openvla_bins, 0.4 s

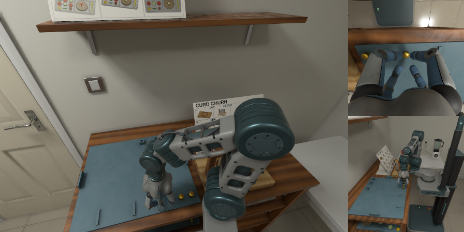R -57 321 620, 1 78 62, -84 -34 43, 35, tips 0 -27 157, 27 0 158, 0 27 157, -28 0 158. Base. Head -13 38. Camera 709, 0 -79 -62

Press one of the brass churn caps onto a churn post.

128 132 131 128 128 128 57 128 128 128 128 128 128 128 128 128 128 128 128 128 128 128 128 128
